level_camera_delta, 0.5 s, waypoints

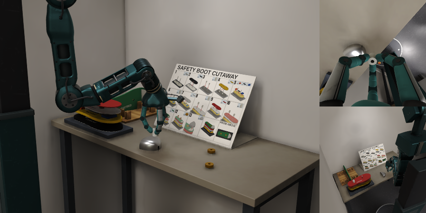R -16 505 1489, -1 100 0, -63 -1 -78, 16, tips 0 -17 152, 15 8 152, -13 7 152. Base. Camera 662, 0 27 96, 100 0 0

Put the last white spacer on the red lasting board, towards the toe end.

R396444649508441495486t500509496i487493493m513492493 B500500500
